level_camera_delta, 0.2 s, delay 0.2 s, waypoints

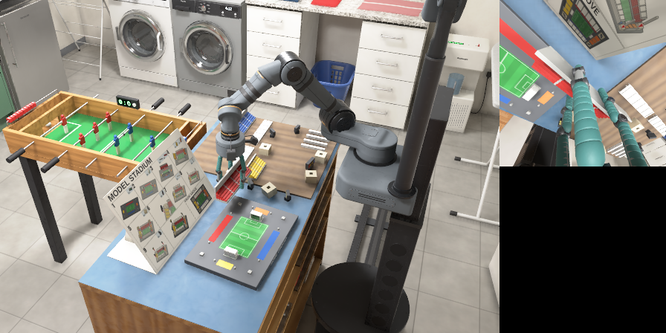R -61 1085 1361, 0 100 -1, -90 0 43, 71. Base. Camera 1173, 0 60 80, 100 -1 0

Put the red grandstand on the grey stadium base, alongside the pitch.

R481509399500497499491 B500500500
